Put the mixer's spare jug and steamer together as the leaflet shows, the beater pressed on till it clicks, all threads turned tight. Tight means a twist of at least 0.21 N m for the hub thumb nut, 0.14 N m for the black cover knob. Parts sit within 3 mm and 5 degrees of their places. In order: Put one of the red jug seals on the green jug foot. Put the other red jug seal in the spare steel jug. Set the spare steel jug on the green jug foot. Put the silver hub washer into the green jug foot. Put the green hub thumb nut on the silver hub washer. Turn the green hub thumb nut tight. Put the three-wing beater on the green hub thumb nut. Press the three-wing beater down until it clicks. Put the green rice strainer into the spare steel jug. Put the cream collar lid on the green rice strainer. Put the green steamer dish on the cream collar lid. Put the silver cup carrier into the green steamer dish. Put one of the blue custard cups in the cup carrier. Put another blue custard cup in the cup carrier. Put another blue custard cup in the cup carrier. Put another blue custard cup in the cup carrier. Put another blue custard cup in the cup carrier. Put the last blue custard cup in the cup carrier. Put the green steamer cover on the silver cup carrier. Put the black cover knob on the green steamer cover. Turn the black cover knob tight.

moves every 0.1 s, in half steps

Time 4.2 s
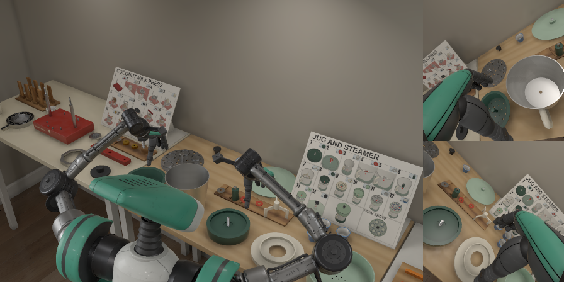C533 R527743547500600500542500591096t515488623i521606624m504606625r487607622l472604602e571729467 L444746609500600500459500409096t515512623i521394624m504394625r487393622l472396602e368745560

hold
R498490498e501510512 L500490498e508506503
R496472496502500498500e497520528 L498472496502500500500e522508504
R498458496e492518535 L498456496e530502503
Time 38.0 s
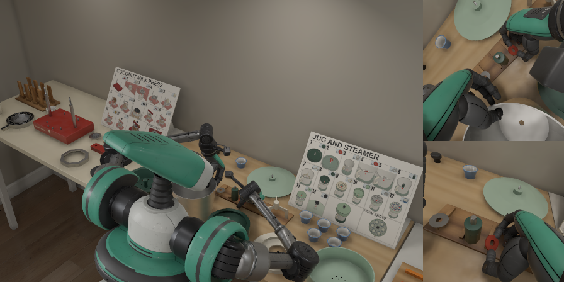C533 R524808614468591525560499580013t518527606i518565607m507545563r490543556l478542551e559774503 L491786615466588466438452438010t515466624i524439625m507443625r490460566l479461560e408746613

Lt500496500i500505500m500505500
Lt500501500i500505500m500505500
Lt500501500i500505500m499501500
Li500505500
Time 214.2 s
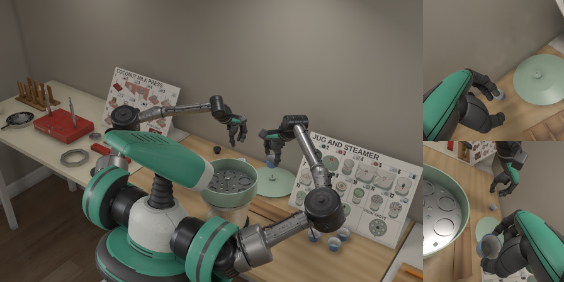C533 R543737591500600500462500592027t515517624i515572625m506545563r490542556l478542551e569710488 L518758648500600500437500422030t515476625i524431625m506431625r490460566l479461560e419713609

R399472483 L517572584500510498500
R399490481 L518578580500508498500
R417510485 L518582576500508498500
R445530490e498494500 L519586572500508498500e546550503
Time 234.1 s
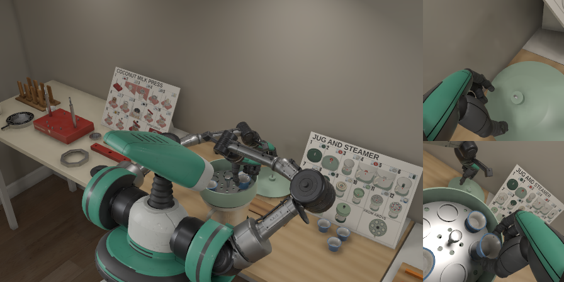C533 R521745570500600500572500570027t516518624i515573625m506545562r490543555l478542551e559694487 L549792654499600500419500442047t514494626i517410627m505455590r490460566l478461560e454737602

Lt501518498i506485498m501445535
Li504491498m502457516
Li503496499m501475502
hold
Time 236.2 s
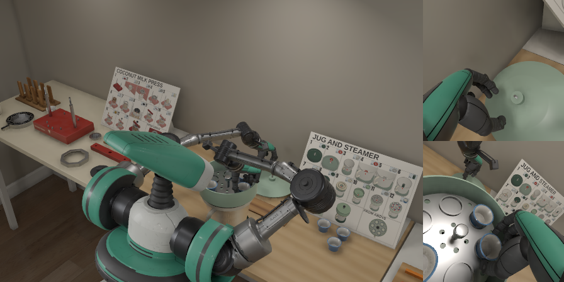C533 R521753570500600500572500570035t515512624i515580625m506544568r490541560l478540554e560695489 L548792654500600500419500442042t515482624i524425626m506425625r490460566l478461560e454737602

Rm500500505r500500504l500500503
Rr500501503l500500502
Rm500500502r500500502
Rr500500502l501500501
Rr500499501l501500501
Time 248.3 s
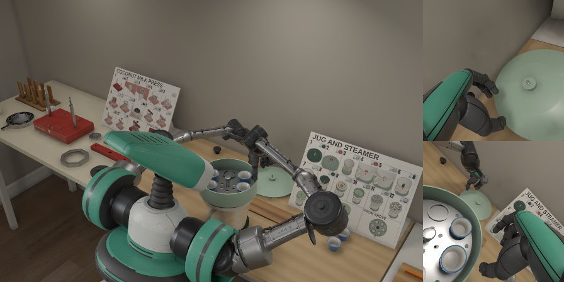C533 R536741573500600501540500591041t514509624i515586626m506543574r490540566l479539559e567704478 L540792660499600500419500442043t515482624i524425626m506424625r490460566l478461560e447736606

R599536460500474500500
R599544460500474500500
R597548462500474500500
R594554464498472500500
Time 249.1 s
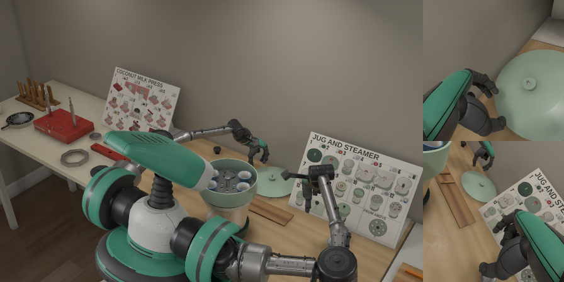C533 R575764560499600500504500600041t514509624i515586626m506543574r490540566l479539559e572729453 L540792660499600500419500442043t515482624i524425626m506424625r490460566l478461560e447736606

R575584476500478500500e498522484
R573586477500480498500e499518492
R571588479500482498500e502518500
R568586481500488498500
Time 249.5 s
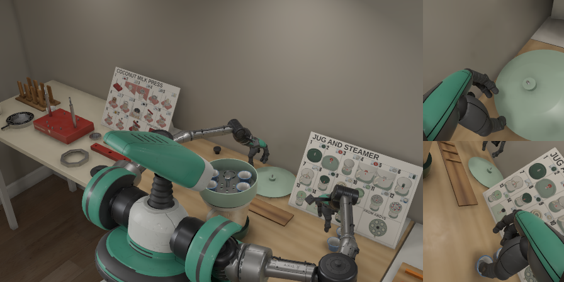C533 R590782555499600500490500600041t514509624i515586626m506543574r490540566l479539559e572733451 L540792660500600500419500442043t515482624i524425626m506424625r490460566l478461560e447736606

R562582482
R548566487
R531548489
R515526494
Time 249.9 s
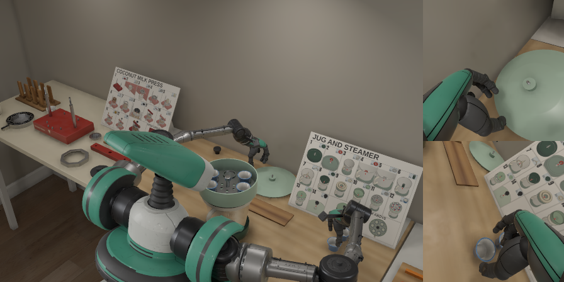C533 R599795553500600500489500599041t514509624i515586626m506543574r490540566l479539559e572736453 L540792660499600500419500442043t515482624i524425626m506424625r490460566l478461560e447736606

hold
hold
R500498500
R500500500
R502512502
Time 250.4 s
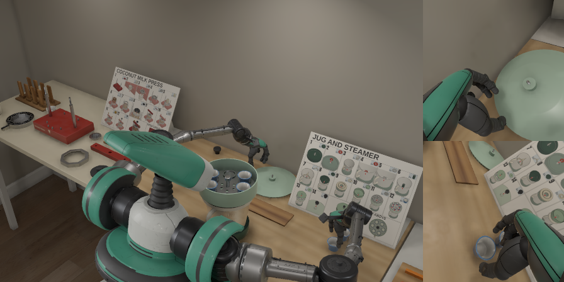C533 R600795553500600500489500599041t514509624i515586626m506543574r490540566l479539559e572736453 L540792660499600500419500442043t515482624i524425626m506424625r490460566l478461560e447736606

R503526506
R504532504
R502528502
R500516498
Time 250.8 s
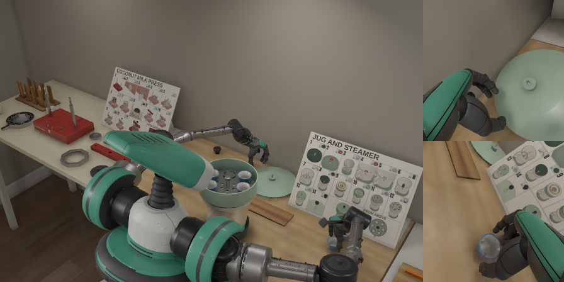C533 R600801554500600500489500599041t514509624i515586626m506543574r490540566l479539559e573737455 L540792660499600500419500442043t515482624i524425626m506424625r490460566l478461560e447736606

hold
hold
Rt500504500i500499500
Rt500506500i500497500
hold
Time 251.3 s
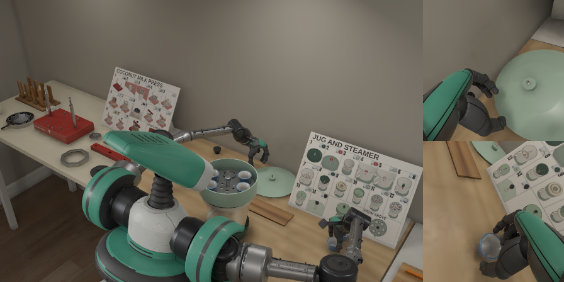C533 R600802554500600500489500599037t514512624i515584626m506543574r490540566l479539559e573737455 L540792660499600500419500442043t515482624i524425626m506424625r490460566l478461560e447736606

Rt501504500i500496500
Rt501503500i500496500
Rt500503500i500496500
Rt500503500i500495500
Rt500503500i500495500
Rt500504500i500494500
Rt500501500i500497500
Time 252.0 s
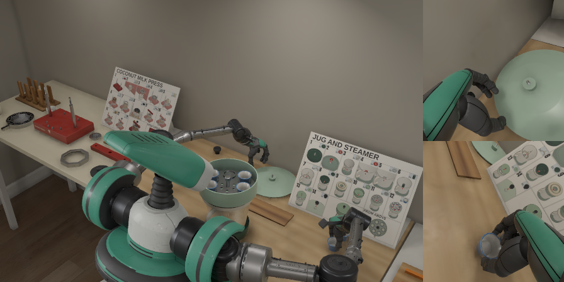C533 R600802554500600500489500599027t515518624i515576626m506543574r490540566l479539559e573737455 L540792660499600500419500442043t515482624i524425626m506424625r490460566l478461560e447736606

Rt501506499i501492499m500500498r500500499l500500499
Rt501511498i502488497m500500497r500500497l501500497
Rt501513498i502487497m500500497
Rt501515498i501487498m500500497r500500497l501501497
Rm500500497r500500497
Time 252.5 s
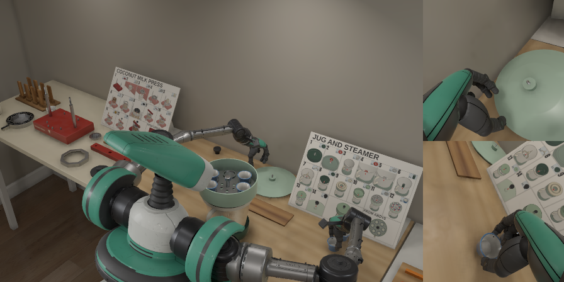C533 R600802554500600500489500599025t515519624i516574625m506543571r490540563l479539556e573737455 L540792660499600500419500442043t515482624i524425626m506424625r490460566l478461560e447736606

Rm500500497l500500498
Rt501513497i501486497m500500497r500500497l500500498
R498494500500498500500
R498474502500496500500m500500497r500501497l500501498
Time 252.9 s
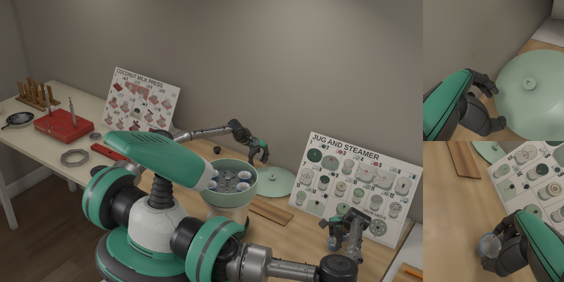C533 R600801554500600500489500599025t515519624i515574625m506543567r490540559l479540554e573737455 L540792660499600500419500442043t515482624i524425626m506424625r490460566l478461560e447736606

R496448502502494500500
R484422500502486500500e499480494
R470402501500478500500m500501498r500501499l500501499
R453394503498470500500
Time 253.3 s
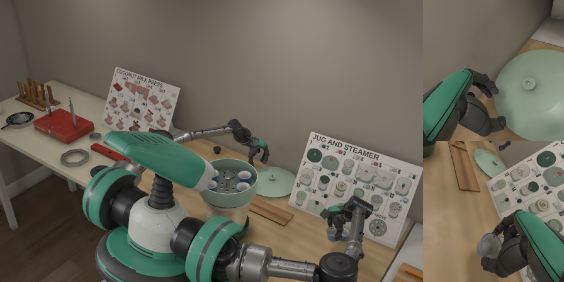C533 R597787554500600501480499598025t515519624i515574625m506544564r490541557l478541552e572734453 L540793660499600500419500442043t515482624i524425626m506424625r490460566l478461560e447736606

R441398504500466500500
R433402503500464502500m500501499r499501499l500501499
R427406502500464502500
R423410502498462502500
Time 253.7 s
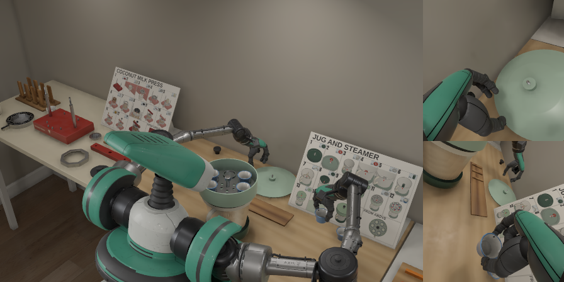C533 R584767554500600501456499590026t515519624i515574625m506545563r490542556l478542551e572731454 L540792660499600500419500442043t515482624i524425626m506424625r490460566l478461560e447736606

R419414504498460502500e500468522
R413418507500460502500
R409424508500460500500
R405434508500460500500
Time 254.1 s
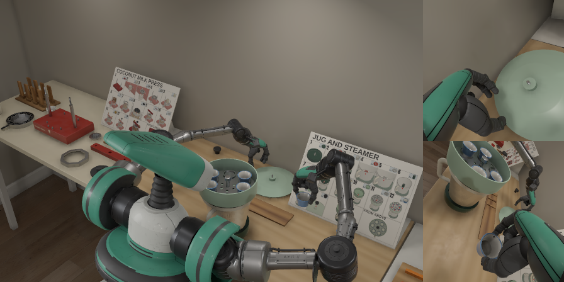C533 R567750555501600501433500574026t515519624i515574625m506545562r489542556l478542551e573725459 L540792660499600500419500442043t515482624i524425626m506424625r490460566l478461560e447736606

R402438510500460502500
R398446513500460502500
R394452515498460502500e498468554
R392462517498462502500e494464556
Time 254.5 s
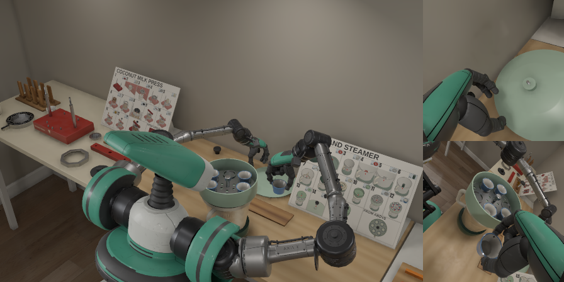C533 R546739557500600500415500552026t515519624i515574625m506545562r489542556l478542551e573719469 L540792660499600500419500442043t515482624i524425626m506424625r490460566l478461560e447736606

R389468519500462500500e492466557
R387476520502464500500e492474561
R387484520500466502500e487474567
R389496521500470502500e485478565
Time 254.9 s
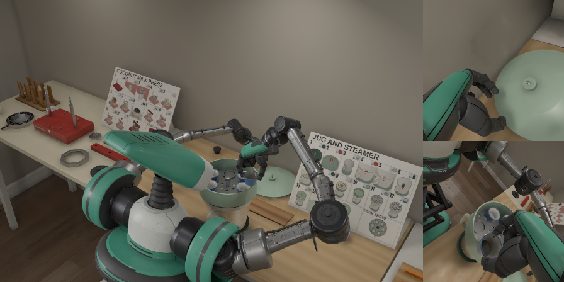C533 R523734560501600500404501528026t515519624i515574625m506545562r489542556l478542551e571712482 L540792660499600500419500442043t515482624i524425626m506424625r490460566l478461560e447736606

R397508519500472502500e483482563
R422524514500478502500
R453540507500486502500
R480548502502494500500t500514498i502487498r500501499
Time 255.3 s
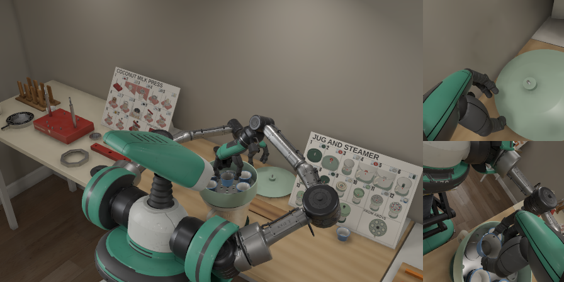C533 R506738563500600499401500513026t515519624i515574625m506545562r489542556l478542551e568711492 L540792661500600500419500442043t515482624i524425626m506424625r490460566l478461560e447736606

R494546499502498500500
R500530500
hold
hold
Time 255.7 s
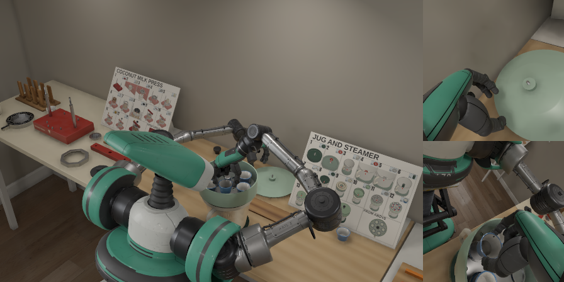C533 R505745564500600500401500512026t514519624i515574625m506545562r490543556l478542551e569714493 L540792660499600500419500442043t515482624i524425626m506424625r490460566l478461560e447736606

hold
R500514498
R502528496e502506496
R502532496e502506496
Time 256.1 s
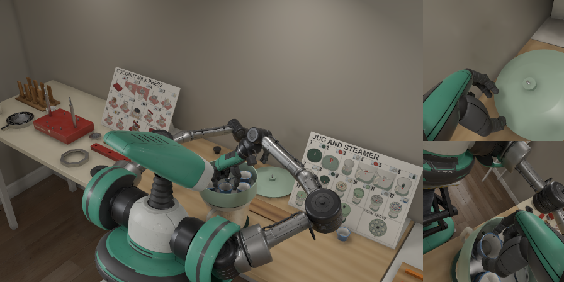C533 R506749563500600500401500512026t514519624i515574625m506545562r490543556l478542551e569714492 L540793660499600500419500442043t515482624i524425626m506424625r490460566l478461560e447736606

R500524498
R498520500
R498518498t501510498i500490498
Rt500503500i500497500
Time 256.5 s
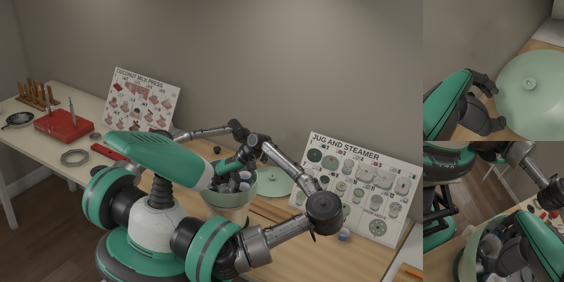C533 R505753563500600500401500512026t514519624i515575625m506545562r490543556l478542551e570716492 L540792660499600500419500442043t515482624i524425626m506424625r490460566l478461560e447736606

R500502500t500499500i500501500
Rt500499500i501501500
Rt500498500i500502500
Rt500498500i500502500
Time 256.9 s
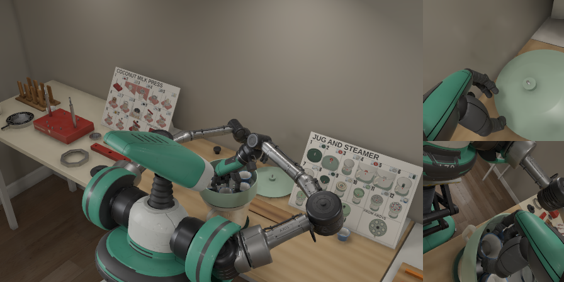C533 R505753563500600500401500512030t514516624i515577626m506545562r490543556l478542551e570716492 L540792660499600500419500442043t515482624i524425626m506424625r490460566l478461560e447736606

Rt500496500i500504500m500499502r500499501l500499501
Rm500499506r500499502l501497503
Rt501498500r500498506l501497504
Rt501499500m500500506r500499504l501499505
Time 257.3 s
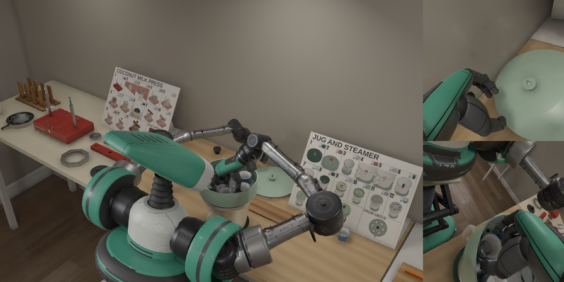C533 R505753563500600500401500512034t515513624i515581626m506544568r490541560l478539554e570716492 L540792660499600500419500442043t515482624i524425626m506424625r490460566l478461560e447736606

Rm500500506
Rr500498503l500500502
Rm500500503r500498503l500500502
Rr500499503
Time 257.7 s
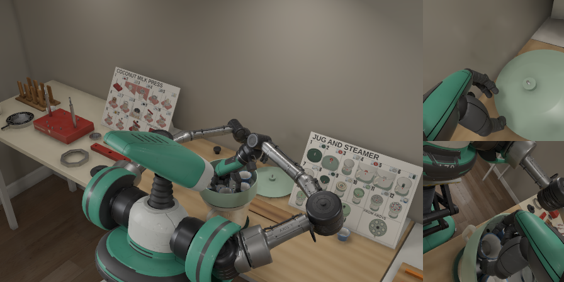C533 R505753563500600500401500512035t515513624i515581626m506544574r490539564l478539558e570716492 L540792660499600500419500442043t515482624i524425626m506424625r490460566l478461560e447736606

Rl501500502
R500496500r500501502
R500476500
R502452500t500497500i500503500
R508442499t500495500i500505500e492478499
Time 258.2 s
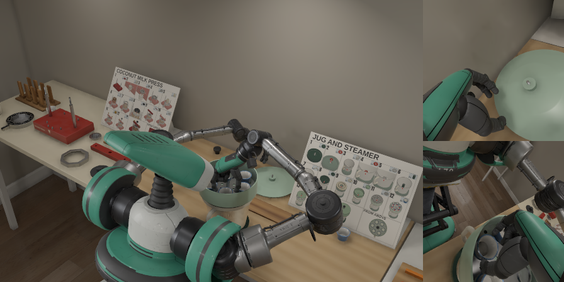C533 R506748563500600500401500512036t515512624i515581626m506544574r490540566l479539559e570715492 L540792660499600500419500442043t515482624i524425626m506424625r490460566l478461560e447736606

R519444496t500496500e492478495
R549458493498502500500e502494482
R581474490498506500500e509508471
R604488487500514500500e513514455
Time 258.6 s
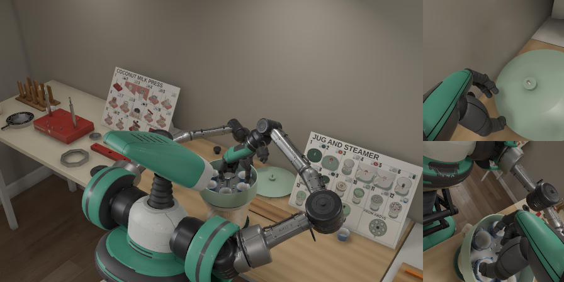C533 R515739562500600500401500513041t515509624i515585626m506544574r490540566l479539559e570713488 L540792661500600500419500442043t515482624i524425626m506424625r490460566l478461560e447736606

R614498486500524500500e514518445
R616506486500530498500e512520445
R614514488498532498500e509520451
R609526491498534500500e507522452
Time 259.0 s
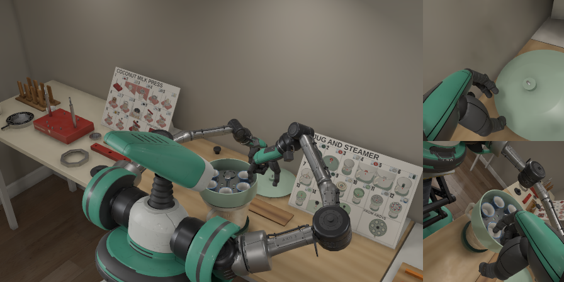C533 R539740560500600500405500532041t515509624i515585626m506544574r490540566l479539559e573717477 L540792660499600500419500442043t515482624i524425626m506424625r490460566l478461560e447736606

R607536495500536500500
R605548499500538498500
R602554501500538498500
R598560504500538498500
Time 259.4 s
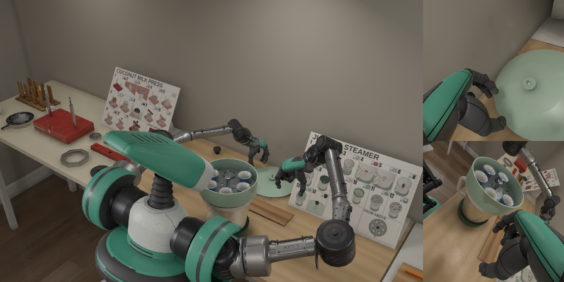C533 R561749560499600500417500556041t515509624i515585626m506544574r490540566l479539559e574723469 L540792660499600500419500442043t515482624i524425626m506424625r490460566l478461560e447736606

R594566506500538498500
R590570507500536498500
R588572509500534498500e503516494
R585576511500532498500e502512502
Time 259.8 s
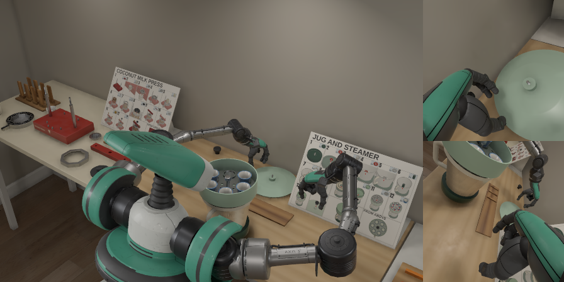C533 R580764562499600499435500576041t515509624i515585626m506544574r490540566l479539559e575728467 L540792660500600500419500442043t515482624i524425626m506424625r490460566l478461560e447736606

R583578513500528498500
R581578513502520498500
R581580511502510498500
R579578512
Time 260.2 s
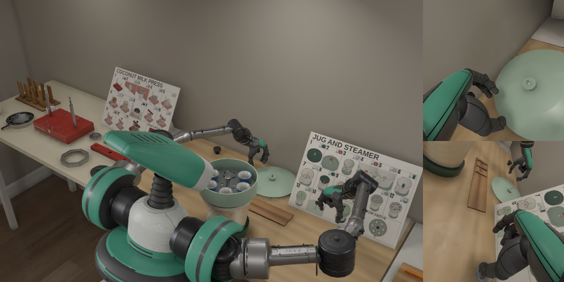C533 R597780564499600500447500585041t515509624i515585626m506544574r490540566l479539559e575732472 L540792660500600500419500442043t515482624i524425626m506424625r490460566l478461560e447736606

R575576512500500498500
R557562510
R537544508
R517522506
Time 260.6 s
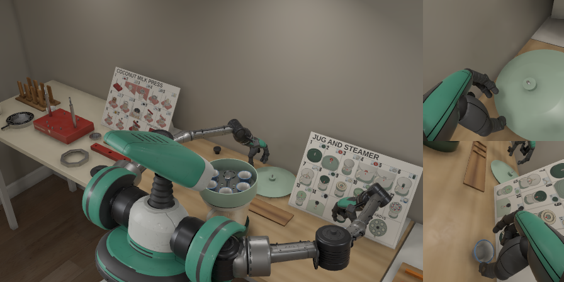C533 R610793566499600500447500585041t515509624i515585626m506544574r490540566l479539559e575738482 L541793661499600500419500442043t515482624i524425626m506424625r490460566l478461560e447736606

hold
hold
hold
R498516500e500498500
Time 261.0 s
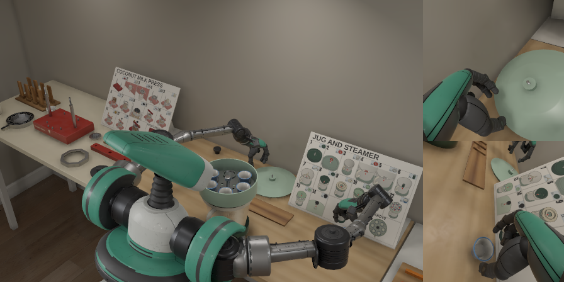C533 R610794566500600500447500585041t515509624i515585626m506544574r490540566l479539559e575738483 L540792660499600500419500442043t515482624i524425626m506424625r490460566l478461560e447736606

R498530500
R498534500
R500528500
R500516500
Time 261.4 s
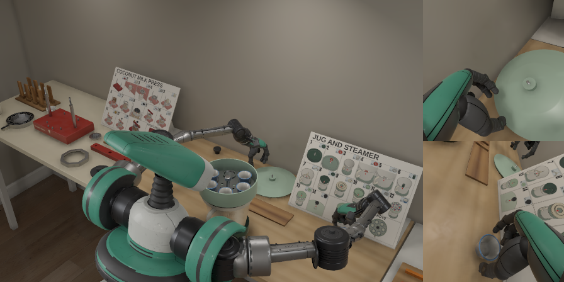C533 R610801566500600500447500585041t515509624i515585626m506544574r490540566l479539559e575740484 L540792660499600500419500442043t515482624i524425626m506424625r490460566l478461560e447736606

hold
hold
Rt500504500i499498500
R500500500t500506500i499496500
Ri500496500
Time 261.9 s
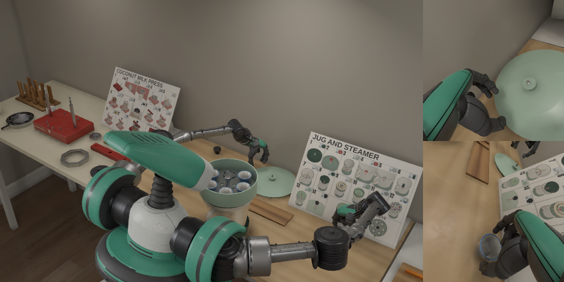C533 R610801567500600500447500585037t515512624i515583626m506544574r490540566l479539559e575740484 L540792660499600500419500442043t515482624i524425626m506424625r490460566l478461560e447736606

Rt500504500i500495500
Rt500503500i500495500
Rt500503500i500495500
Rt500503500i500495500
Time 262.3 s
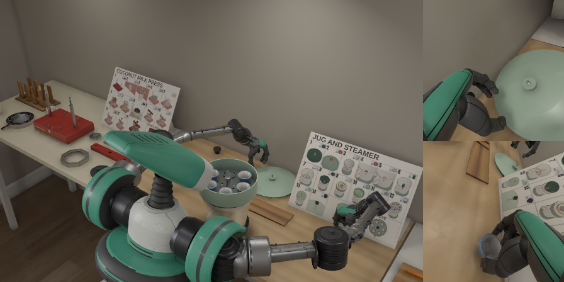C533 R610802567500600500447500585030t515516624i515577626m506544574r490540566l479539559e575740484 L540792660499600500419500442043t515482624i524425626m506424625r490460566l478461560e447736606

Rt500504500i500494500
Rt500504500i500497500
Ri501495499
Rt501508499i501491498m500500497r500501498l500500498
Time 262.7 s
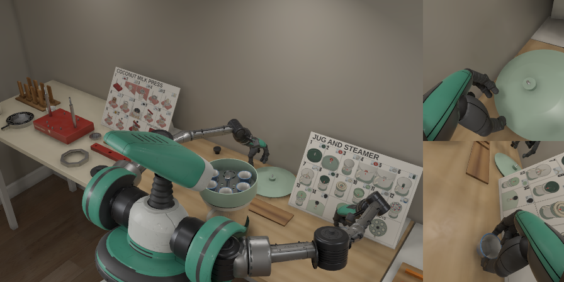C533 R610802567500600500447500585027t515517625i515574625m506544574r490540566l479539559e575740484 L540792660499600500419500442043t515482624i524425626m506424625r490460566l478461560e447736606

Rt501513498i501487498r500500497
Ri501488498m500500497r500500497l501500497
Rt501514498i501487498m500500497r500500497
Rm500500497r500500497l501501498
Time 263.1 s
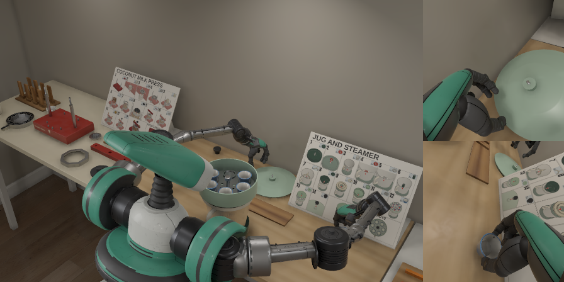C533 R610802567500600500447500585026t515518624i515574625m506544569r490540562l479539556e575740484 L540792660499600500419500442043t515482624i524425626m506424625r490460566l478461560e447736606

Rm500500497r500500497l500500498
hold
R498496500i502486497m500500497r500501497l500500498
R494480501
R485460505m500500497r500501498l500501498
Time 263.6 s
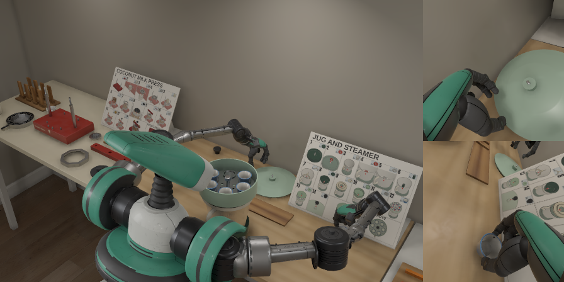C533 R610800567500600500447500585026t515518625i515573625m506544566r490541558l479540553e575740483 L540792660499600500419500442043t515482624i524425626m506424625r490460566l478461560e447736606

R467438511
R446426514m500501498r500501499l500501499
R432418519500496500500e501464476
R427418521500490500500e497462486
